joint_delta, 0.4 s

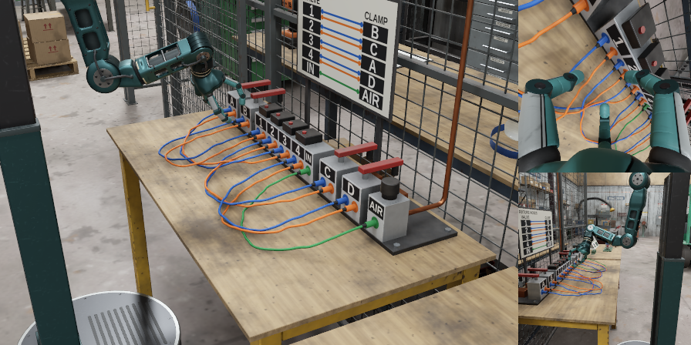R joints 17 3 107 36 -104 50, 477 -38 975, 54 -6 -84, 33 -90 27, 69, tips 0 -44 152, 37 21 152, -37 21 152. Torso joints 837. Base. Camera -164 -1637 1605, 37 82 -44, 91 -42 -2

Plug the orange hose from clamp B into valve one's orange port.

R505469595507461557507t500498500i504502500m498501500 B500500500
